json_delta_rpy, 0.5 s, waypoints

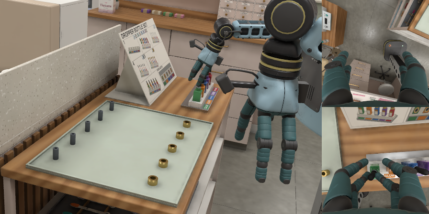R 302 -528 980, 31 -14 -94, -40 -92 0, 28, tips 18 -22 131, 19 22 131, -19 6 130, -19 -19 134. L 357 404 1162, 0 0 -100, 0 -100 0, 112, tips 19 66 131, 19 -66 131, -19 -66 131, -19 66 131. Base. Camera 585 973 1459, -10 -92 -38, -99 6 10

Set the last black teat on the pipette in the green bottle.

{"right": {"position": {"x": -2.5, "y": -8.1, "z": -3.2}, "rotation": {"roll": 14.2, "pitch": -6.2, "yaw": -0.7}, "thumb": {"thumb_x": 0.0, "thumb_y": -0.1, "thumb_z": 0.0}, "index": {"index_x": 0.0, "index_y": 0.3, "index_z": 0.4}, "middle": {"middle_x": 0.0, "middle_y": -11.5, "middle_z": -5.2}, "ring": {"ring_x": 0.0, "ring_y": 11.4, "ring_z": -3.2}}, "left": {"position": {"x": 0.4, "y": -0.9, "z": 0.3}}, "base": {"forward": 0.0, "left": 0.1, "turn_left": 0.0}}
